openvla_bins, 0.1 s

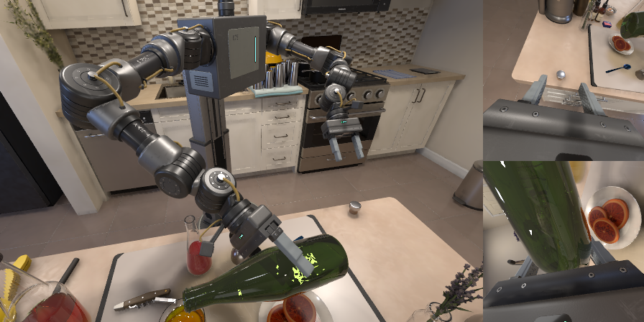R 89 200 390, 68 67 -28, -32 62 71, 81. L 339 -16 695, 14 95 -28, -99 11 -11, 62. Camera 535, -3 -84 -55

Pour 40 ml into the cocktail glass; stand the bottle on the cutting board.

123 127 129 125 121 138 164 128 128 128 128 128 128 144
